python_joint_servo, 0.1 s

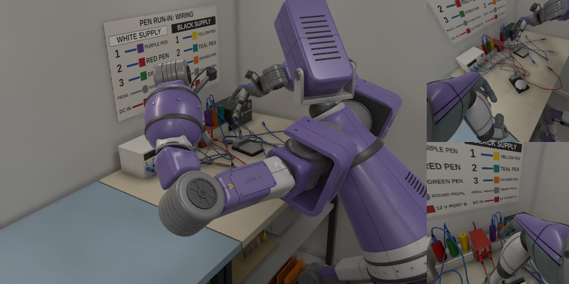R joints 143 63 -93 134 50 -86 126, 546 -197 982, 48 32 -81, 69 -71 13, 72, tips 15 -12 123, 15 106 124, 6 44 74, -10 40 66. L joints 143 81 -64 122 128 -95 30, 328 231 1052, -39 -19 -90, -82 52 25, 15, tips 17 -26 107, 17 -68 108, 6 -44 74, -10 -40 66. Torso joints 276. Base. Camera -252 948 1456, 56 -72 -40, -80 -60 -5
right.servo_j([2.504, 1.101, -1.624, 2.336, 0.874, -1.504, 2.208])
right.gripper.move(0.072)
right.move_thumb(0.015, -0.012, 0.123)
right.move_index(0.015, 0.106, 0.124)
right.move_middle(0.006, 0.044, 0.074)
right.move_ring(-0.010, 0.040, 0.066)
left.servo_j([2.490, 1.421, -1.115, 2.131, 2.233, -1.658, 0.527])
left.gripper.move(0.015)
left.move_thumb(0.017, -0.026, 0.107)
left.move_index(0.017, -0.068, 0.108)
left.move_middle(0.006, -0.044, 0.074)
left.move_ring(-0.010, -0.040, 0.066)
torso.move(0.276)
base.move(0.000, 0.000, 0.000)

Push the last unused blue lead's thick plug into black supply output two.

right.servo_j([2.505, 1.097, -1.624, 2.335, 0.874, -1.507, 2.210])
right.move_thumb(0.016, -0.012, 0.123)
right.move_index(0.015, 0.105, 0.124)
left.servo_j([2.489, 1.423, -1.116, 2.129, 2.233, -1.658, 0.523])
left.move_thumb(0.017, -0.025, 0.107)
base.move(0.002, -0.015, 0.001)
